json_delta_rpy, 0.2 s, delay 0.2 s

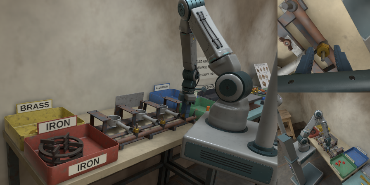R 300 -244 43, 0 -1 -100, -67 75 -1, 38. Base. Camera -30 960 470, 44 -86 -26, -87 -48 9

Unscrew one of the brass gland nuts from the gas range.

{"arm": {"rotation": {"roll": 0.0, "pitch": 0.0, "yaw": 0.7}, "grip": 0.00}}
